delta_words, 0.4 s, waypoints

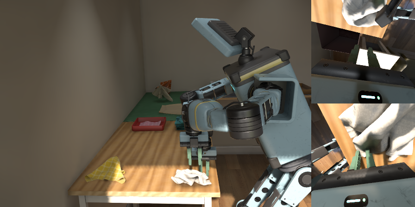R 190 637 1292, 0 100 -1, -99 0 14, 17. L 129 508 1134, 1 100 0, 99 -1 -12, 28. Base. Camera 1430, -1 22 98, 100 6 0

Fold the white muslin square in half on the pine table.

R left 3 down 3 away 2 tipaway 0 close 8 L right 0 B500500500
